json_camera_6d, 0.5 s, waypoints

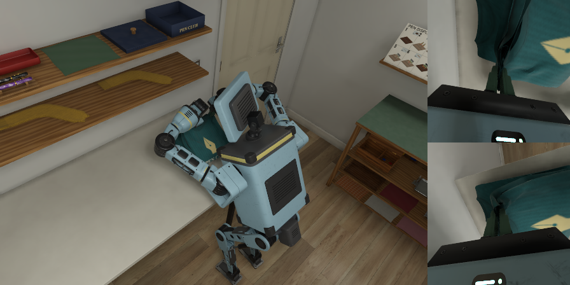R -17 -177 1986, -36 42 83, 59 79 -14, 6. L -145 -103 1894, -35 42 84, 59 79 -15, 7. Base. Camera 1456, 8 -71 -70
{"right": {"position": [-0.017, -0.177, 1.986], "rotation": [0.720, -0.446, 0.532, 0.594, 0.792, -0.140], "gripper": 0.006}, "left": {"position": [-0.145, -0.103, 1.894], "rotation": [0.729, -0.438, 0.526, 0.587, 0.795, -0.153], "gripper": 0.007}, "base": [0.000, 0.000, 0.000]}

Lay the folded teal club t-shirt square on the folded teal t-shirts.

{"right": {"position": [-0.096, -0.174, 2.092], "rotation": [0.723, -0.437, 0.535, 0.668, 0.640, -0.380], "gripper": 0.004}, "left": {"position": [-0.223, -0.100, 2.002], "rotation": [0.730, -0.433, 0.529, 0.660, 0.648, -0.380], "gripper": 0.004}, "base": [0.000, 0.000, 0.000]}
